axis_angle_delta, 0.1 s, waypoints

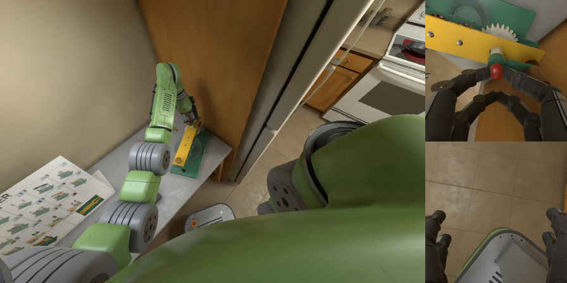R -172 -260 566, -40 -25 -88, -64 76 8, 126, tips 18 -74 147, 18 74 147, -18 74 147, -18 -74 147. L 563 -87 1090, -9 -22 -97, 95 -31 -2, 13, tips 19 14 146, 18 -15 146, -18 -4 147, -18 6 146. Base. Head -20 60. Camera 94 -24 1661, 47 -17 -87, -34 -94 0

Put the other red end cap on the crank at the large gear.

right position: -0.1 0.1 0.0; rotation: -0.15 -0.97 -0.21 0.6; index: 0.0 0.0 0.0; middle: 0.0 0.0 0.0; ring: 0.0 0.0 0.0
left position: 0.1 0.0 -0.4; gripper: 0.0; thumb: 0.0 -1.0 -0.4; index: 0.0 1.6 -0.7; middle: 0.0 1.7 -0.9; ring: 0.0 -1.6 -0.8
base: 0.0 0.0 0.0
head: 0.4 -0.4
